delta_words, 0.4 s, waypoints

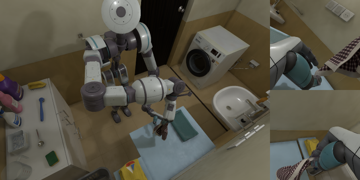R 252 831 352, -1 100 -1, -29 -1 -96, 0, tips 20 52 153, 31 63 155, 6 63 154. L 295 1158 406, 2 12 -99, -99 14 0, 30, tips 21 -33 153, 30 -83 155, 6 -83 155. Base. Camera 2055, 5 82 57, 100 -6 0

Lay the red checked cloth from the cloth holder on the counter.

R right 0 tipaway 0t505529488i497479491m501492496 L left 1 up 5 near 19 tipaway 0t500500500i500499500m500500500 B500500500
